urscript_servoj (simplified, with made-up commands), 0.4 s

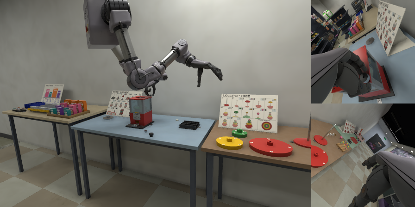R joints 5 12 122 146 92 -150, 480 -354 434, 5 -39 -92, 70 -64 31, 96, tips 15 -12 123, 26 105 124, 5 106 125, -16 106 122, -40 102 103. L joints 27 9 56 -17 -111 137, 444 434 272, 0 1 -100, 82 -58 0, 32, tips 15 -23 124, 23 -70 125, 5 -70 125, -11 -40 66, -27 -38 59. Torso joints 775. Base. Camera -170 -1156 524, 38 91 -20, 92 -39 -4
right: servoj([0.0880, 0.2097, 2.1297, 2.5503, 1.6069, -2.6186])
right: rq_move(0)
right: set_thumb([0.015, -0.012, 0.123])
right: set_index([0.026, 0.105, 0.124])
right: set_middle([0.005, 0.106, 0.125])
right: set_ring([-0.016, 0.106, 0.122])
right: set_little([-0.040, 0.102, 0.103])
left: servoj([0.4683, 0.1501, 0.9773, -0.2979, -1.9404, 2.3893])
left: rq_move(171)
left: set_thumb([0.015, -0.023, 0.124])
left: set_index([0.023, -0.070, 0.125])
left: set_middle([0.005, -0.070, 0.125])
left: set_ring([-0.011, -0.040, 0.066])
left: set_little([-0.027, -0.038, 0.059])
set_torso([0.775])
set_base([0.000, 0.000, 0.0000])

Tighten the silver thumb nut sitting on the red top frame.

right: servoj([0.0870, 0.2101, 2.1308, 2.5506, 1.6076, -2.6186])
left: servoj([0.3875, 0.1329, 1.0900, -0.4018, -1.8671, 2.1669])
left: rq_move(214)
left: set_thumb([0.015, -0.032, 0.124])
left: set_index([0.022, -0.063, 0.125])
left: set_middle([0.005, -0.063, 0.125])
set_base([0.000, 0.000, -0.0001])
